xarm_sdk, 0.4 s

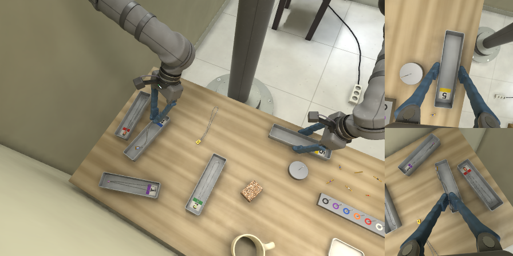R 493 -470 87, 27 -42 -86, -84 -54 0, 1. L 633 -3 24, -20 -29 -93, -82 57 0, 49. Camera 874 -354 772, -43 0 -90, 14 99 -7
right.set_servo_cartesian([493.1, -470.3, 86.6, 180.0, -30.2, -57.3])
right.set_gripper_position(7)
left.set_servo_cartesian([632.6, -3.3, 24.3, -180.0, -21.0, -124.9])
left.set_gripper_position(333)

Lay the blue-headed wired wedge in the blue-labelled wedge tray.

right.set_servo_cartesian([494.3, -480.4, 84.5, 180.0, -30.9, -57.5])
right.set_gripper_position(0)
left.set_servo_cartesian([632.5, -3.2, 24.6, -180.0, -21.0, -124.9])
left.set_gripper_position(270)
